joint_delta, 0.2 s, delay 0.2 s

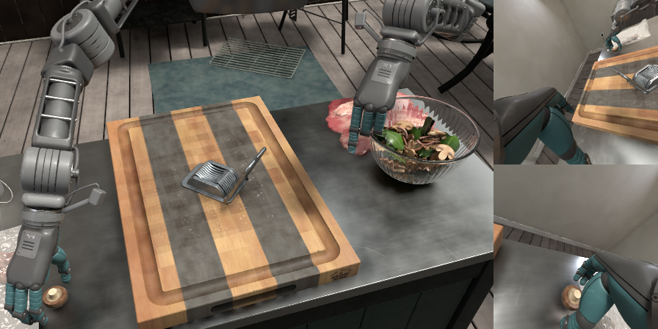R joints 70 29 -66 34 -129 50 -149, 775 -422 21, 0 0 -100, 93 -36 0, 66, tips 15 6 124, 21 87 126, 4 87 125, -12 88 122. L joints 68 40 -55 96 67 -76 12, 611 140 202, 0 0 -100, -82 58 0, 66, tips 15 9 124, 16 -102 125, 6 -44 74, -10 -40 66. Torso joints 381. Base. Camera 1264 -145 723, -75 8 -66, 11 99 0

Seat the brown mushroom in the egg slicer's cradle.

R500500500500500500499464t501519500i500480500m500479500r500479500 L500500500500500500500499t500499500i500499500m500500500r500500500
